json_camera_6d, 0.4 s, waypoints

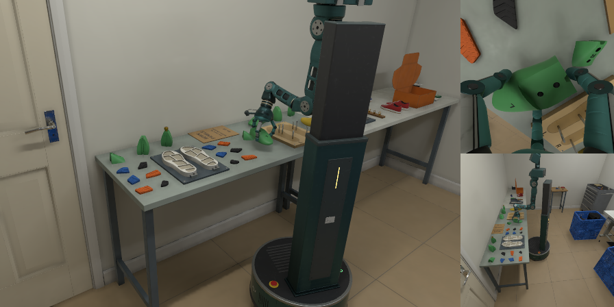R 165 -102 1917, -8 84 53, 44 -45 78, 94, tips 0 -57 153, 54 31 154, -40 23 152. Base. Camera 776, 3 -91 -42
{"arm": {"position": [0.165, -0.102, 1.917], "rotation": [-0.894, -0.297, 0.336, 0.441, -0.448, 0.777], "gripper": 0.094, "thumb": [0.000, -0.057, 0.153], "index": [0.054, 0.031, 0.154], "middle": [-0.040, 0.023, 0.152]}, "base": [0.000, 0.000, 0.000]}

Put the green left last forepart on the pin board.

{"arm": {"position": [0.146, -0.142, 1.952], "rotation": [-0.962, -0.206, -0.180, 0.019, -0.707, 0.707], "gripper": 0.079, "thumb": [0.000, -0.042, 0.152], "index": [0.035, 0.020, 0.153], "middle": [-0.022, 0.011, 0.147]}, "base": [0.000, 0.000, 0.000]}
